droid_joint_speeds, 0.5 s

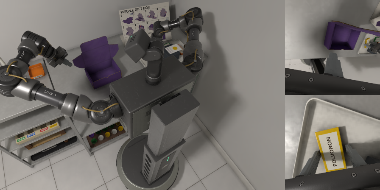R joints 103 47 -124 109 -58 -3 -58, 509 -334 20, 12 6 -99, 46 -89 0, 68. L joints 119 47 -110 97 -63 38 -31, 538 257 245, -1 -50 -87, -1 -87 50, 0. Torso joints 720. Base. Camera -370 346 1091, 47 -33 -82, -54 -84 3

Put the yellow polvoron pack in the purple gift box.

[0.00, -0.01, 0.00, -0.01, 0.00, 0.00, 0.00, 0.44, 0.00, 0.00, 0.00, 0.00, 0.00, 0.00, 0.00, 1.00, 0.000, 0.000, 0.000, 0.000]
